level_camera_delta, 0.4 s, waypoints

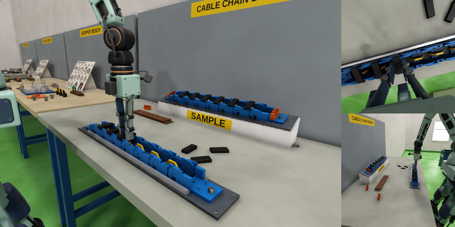R -137 221 575, 2 100 1, 71 -1 -70, 22. Base. Camera 282, 1 26 97, 100 -2 0

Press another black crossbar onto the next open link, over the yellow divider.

R500515501500500500478 B500500500
